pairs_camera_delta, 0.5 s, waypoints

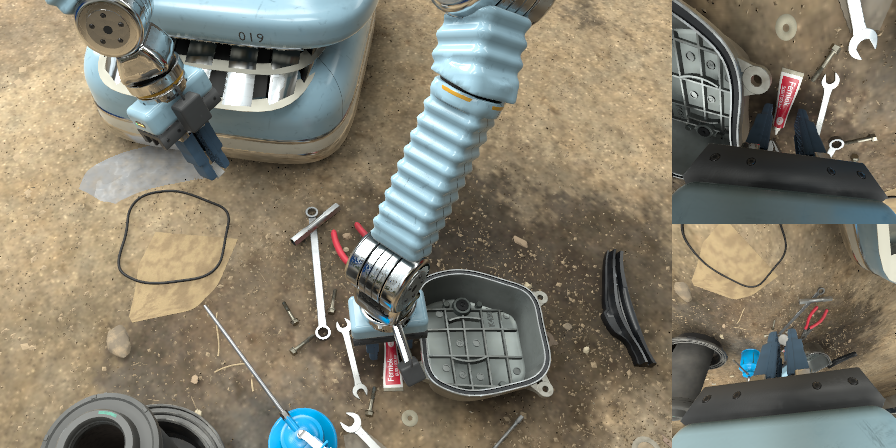R -163 -79 811, 32 65 69, 61 -70 37, 13. L 73 171 869, 8 54 84, -99 12 2, 33. Camera 844, 0 -55 -84

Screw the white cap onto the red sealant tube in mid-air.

R: position x=+0 y=+0 z=+0 grip=-3 | L: position x=+4 y=+6 z=+8 rotation rx=-0.4 ry=-2.0 rz=+1.3 grip=-2
